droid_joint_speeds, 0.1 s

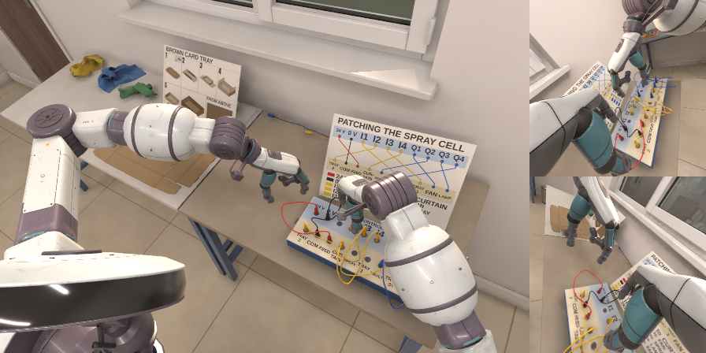R joints 75 43 -40 118 65 -83 12, 664 -109 229, -6 3 -100, 71 70 -3, 49, tips 21 11 154, 21 105 155, 9 55 93. L joints 122 54 -96 122 79 -50 30, 630 65 251, -9 -9 -99, -71 71 0, 49, tips 21 -10 153, 21 -105 155, 8 -54 93. Torso joints 423. Base. Camera 165 -299 1084, 46 43 -78, 54 -83 -14

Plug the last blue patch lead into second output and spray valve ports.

[0.01, -0.04, -0.02, -0.10, 0.00, 0.02, -0.06, 0.59, 0.000, 0.000, 0.000, 0.000, 0.000, 0.000, 0.000, 0.000, 0.000, -0.03, -0.04, -0.01, -0.10, 0.05, 0.02, -0.08, 0.59, 0.000, 0.000, 0.000, 0.000, 0.000, 0.000, 0.000, 0.000, 0.000, 0.000, 0.051, 0.000, 0.00]
